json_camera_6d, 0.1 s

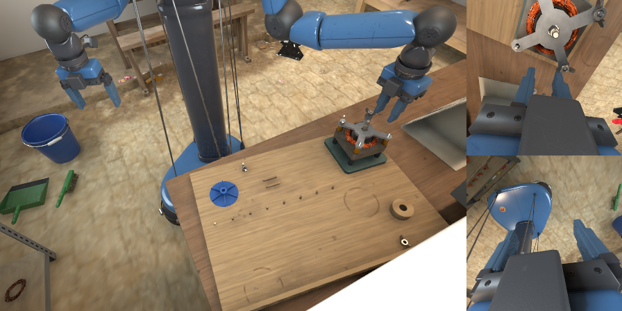R -384 -153 757, 6 62 79, -100 6 3, 94. L 403 -114 695, 6 62 79, -51 -66 55, 32. Base. Camera 635, -6 -61 -79
{"right": {"position": [-0.384, -0.153, 0.757], "rotation": [0.026, 0.786, -0.618, -0.998, 0.060, 0.034], "gripper": 0.094}, "left": {"position": [0.403, -0.114, 0.695], "rotation": [-0.859, 0.432, -0.276, -0.509, -0.660, 0.553], "gripper": 0.032}, "base": [0.000, 0.000, 0.000]}

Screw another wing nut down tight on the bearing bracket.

{"right": {"position": [-0.384, -0.152, 0.757], "rotation": [0.026, 0.786, -0.617, -0.998, 0.060, 0.034], "gripper": 0.094}, "left": {"position": [0.387, -0.101, 0.687], "rotation": [-0.831, 0.466, -0.305, -0.554, -0.636, 0.537], "gripper": 0.031}, "base": [0.000, 0.000, 0.000]}
